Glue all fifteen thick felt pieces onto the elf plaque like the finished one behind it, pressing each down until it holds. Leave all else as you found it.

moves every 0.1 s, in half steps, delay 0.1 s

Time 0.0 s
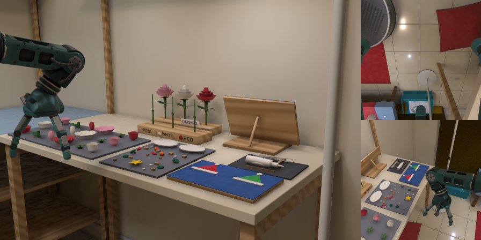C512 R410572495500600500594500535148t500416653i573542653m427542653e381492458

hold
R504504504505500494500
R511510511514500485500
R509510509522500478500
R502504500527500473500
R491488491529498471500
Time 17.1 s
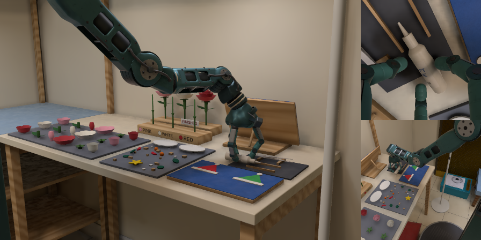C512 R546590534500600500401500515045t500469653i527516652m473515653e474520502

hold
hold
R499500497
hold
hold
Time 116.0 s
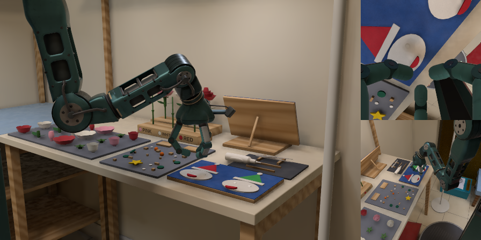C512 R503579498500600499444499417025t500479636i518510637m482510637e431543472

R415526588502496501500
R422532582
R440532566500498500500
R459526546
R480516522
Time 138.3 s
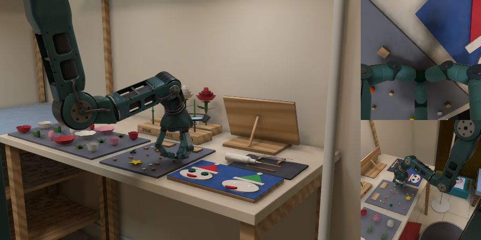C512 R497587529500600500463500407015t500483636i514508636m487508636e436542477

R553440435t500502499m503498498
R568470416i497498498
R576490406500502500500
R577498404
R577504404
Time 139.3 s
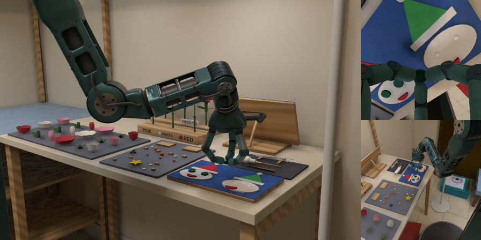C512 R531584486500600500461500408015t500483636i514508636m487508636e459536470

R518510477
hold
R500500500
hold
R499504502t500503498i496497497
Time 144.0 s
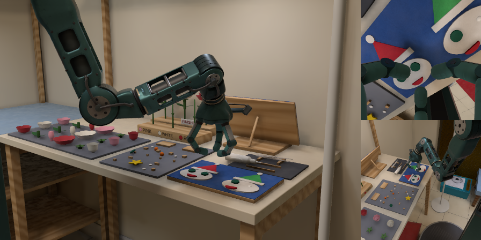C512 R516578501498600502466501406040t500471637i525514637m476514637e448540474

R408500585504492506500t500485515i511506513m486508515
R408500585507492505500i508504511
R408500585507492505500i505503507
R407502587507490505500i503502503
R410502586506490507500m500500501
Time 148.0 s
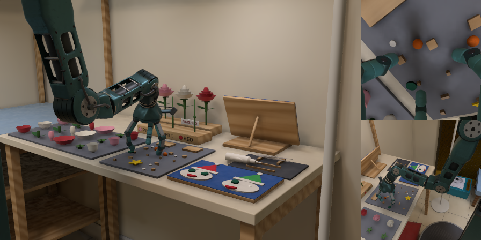C512 R469589560489599509485508401080t500456652i549528654m461522653e435541484

R494488504i484491501
R497488503i485492499
R500490500i497498498
Ri503502498
hold
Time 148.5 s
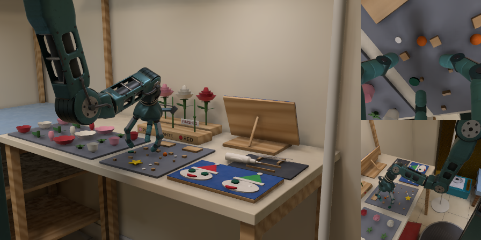C512 R468587560485598511486509401069t500456652i535520653m461522653e435541484

R499498502i504502499
R495488502500496500500
R488478502499488497500
R483480499499470493500
R480490500499454491500t500503496i498499496m502499496
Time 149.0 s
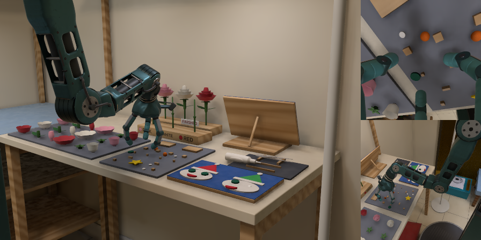C512 R466584560486599510496509401072t500456652i538522652m461522653e435541485

R478500502498442490500t500507491i493496489m507496489
R475506503496438488500t500511487i490494485m510494485
R473506502496436488500t500511488i490494488m510494488
R474506500498436488500t500510493i491495494m509495494
R476506501498440488500t500506497i491495498m509495498
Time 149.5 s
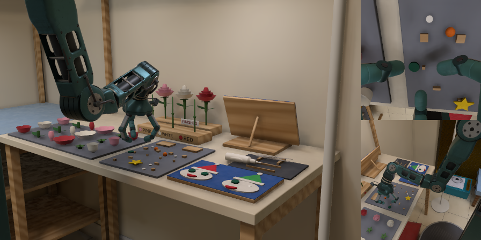C512 R460585561494600502549505413043t500470637i526515637m474515637e437540489

R478508502498446490500i495497499m505497499
R484506502499458493500t500502499i495497499m505497499
R489504500500472496500t500505500i497498500
R494502500499486497500t500502500i499500500m501500500
Rt500503499i498499499m502499499
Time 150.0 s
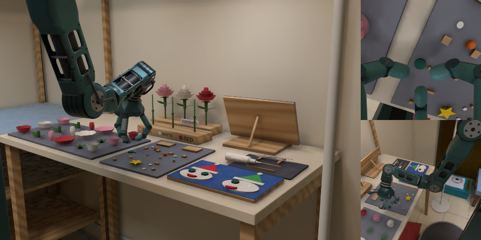C512 R456586561500600500575500434029t500476637i519511636m481511636e437539492

R500500500t500501499i499499500m501499500
Ri499499499
Rt500502499i496498498m504498498
Rt500500501i500500501m500500501
R500502500500498500500t500502500i498499500m502499499
R500518500500492500500t500500501i501500501m499500501
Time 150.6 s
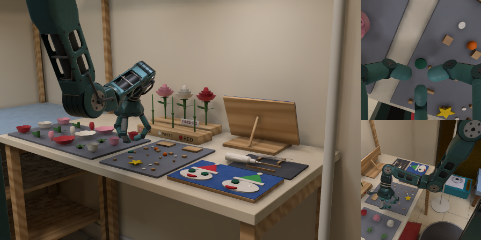C512 R457586561500600500575500434024t500478636i517510636m483510636e437539493

R500536500500486500500t500502501i501501501m499501501
R500542500500488500500
R500534500t500501500
R500524500
R500516500
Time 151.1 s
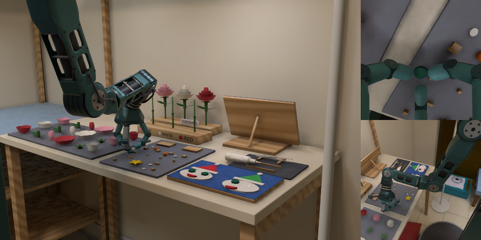C512 R457594561500600500580500440024t500479637i518510637m482510637e438539493

R498508499
R500504500
hold
hold
Rt500503500i497499500m503498500
Rt500505500i496497500m505497500
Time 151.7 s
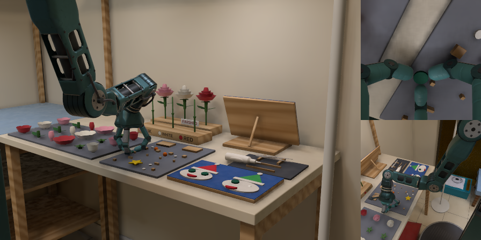C512 R457596561500600500580500440024t500480637i517510637m482510637e438539493

Rt500505500
Rt500504500i495497500m505497500
Rt500500499i499499499m501499499
Rt500501498i496498497m504498497
Rt500502497i495497496m505497496
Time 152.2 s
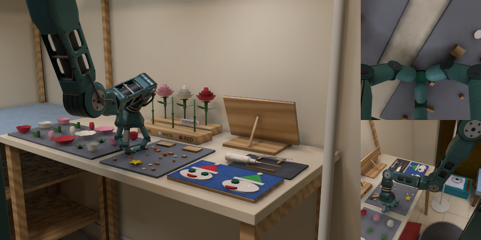C512 R457596561500600500580500440016t500483636i514508637m486508637e438539493

Ri496498497
Rt500503499m504498498
Ri495497497
Rt500504498m505497497
R500498500i494496496
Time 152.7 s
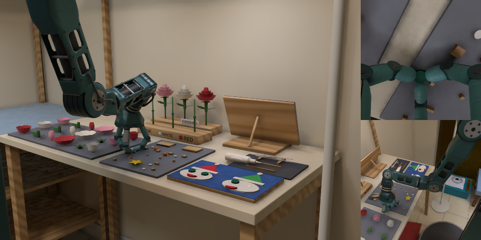C512 R457596561500600500580500440015t500483636i514508636m487508636e438539493

R500476500i495497497m504497497
R503448497500502500500t500503498i496497497
R519422480502512501500t500503499m503498498
R541416459500524500500t500502499i497498498
R566440435500538500500i497498498
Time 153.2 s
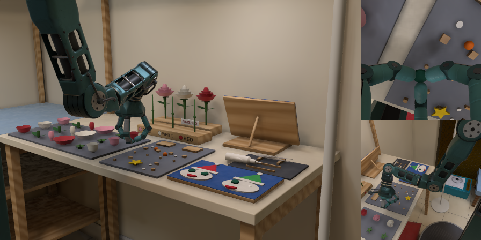C512 R462580555500600501572500431015t500483636i514508636m487508636e438539491

R584470418500546500500
R593492407498550499500m502498498
R596498406498550499500i498498498m502498498
R593502407498550499500i498498498m502498498
R592502409498550499500i498498498m502498498
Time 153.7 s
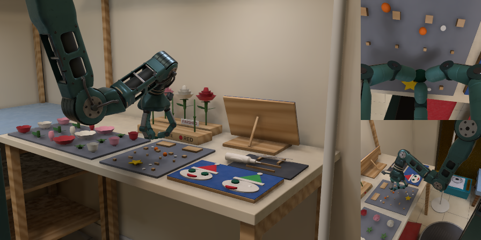C512 R486578532500600501536501407015t500483636i514508636m487508636e440541481

R595502407498550499500i498498498m502498498
R595502407498550499500i498498499m502498499
R596502406498550499500
R595502407498550499500
R595502407498550499500
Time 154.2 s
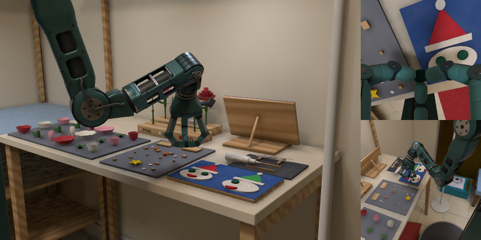C512 R510578508499600501492501400015t500483636i514508636m487508636e446540476

R595506407498550499500
R594514409499550497500
R593520411499550497500i498498498m502498498
R588524413498548499500i498497498m502498498
R584526418498544499500i498497498m502498498
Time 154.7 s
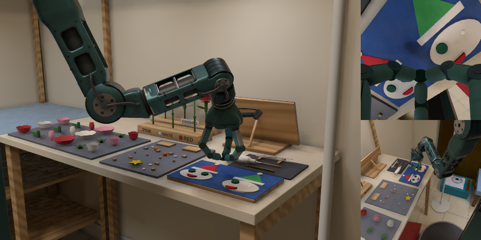C512 R533583485499600500451500413015t500483636i514508636m487508636e458536471

R566522435499536497500i498497498m502498498
R547516455499526497500i498497498m502498498
R523508477499514497500i498497498m502498498
R508504492i498497499m502498499
Ri498497499m501498499
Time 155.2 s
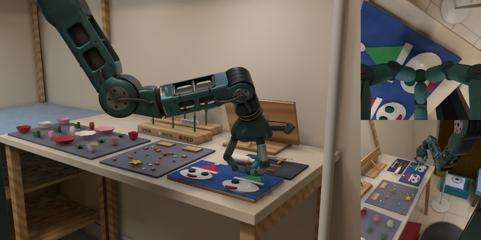C512 R541585477500600500437500422015t500483636i514508636m487508636e465533467

R499500502t500503498i498497499m501498499
Ri498497498m501498499
Ri498497498m501498499
R500510500t500504497i496496496m504496497
R500526500t500505497i495495496m505495497
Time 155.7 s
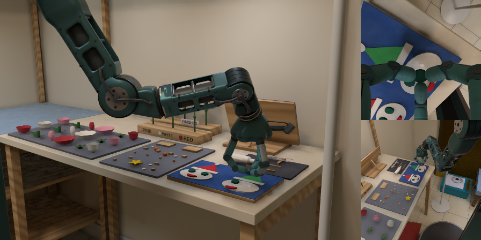C512 R541586477500600500438500422015t500483636i514508636m487508636e465533467

R500534500t500504497i496496496m504496497
R498532499i496496496m504496497
R500526500i496495496m504496497
R500518500i496495497m504496497
R500510500t500505497i496495496m504496496
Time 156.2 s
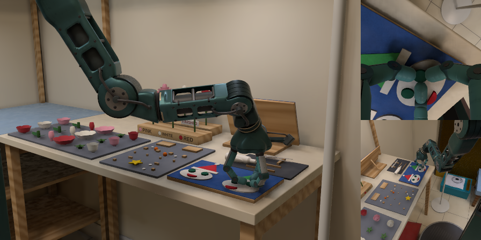C512 R541594477500600500438500422015t500483636i514508636m487508636e464533467

R500504500i496495496m504495496
Rt500502498i498497498m502498498
R500504500t500499500i500500501m500500501
Ri501500500m499500500
Rt500498500i502501500m498501500
Rt500497500i503502500m497501500
Rt500496500i503502500m497502500
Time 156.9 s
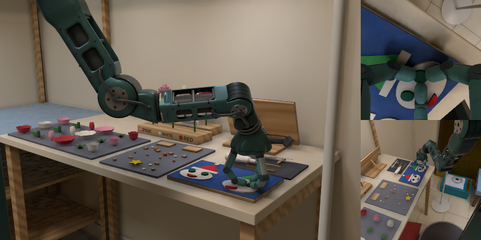C512 R541594477500600500438500422019t500481636i515509636m485509636e464533467

Ri503502500
Rm497502501
R500496500m498501500
R502488501
R513484499m499501500
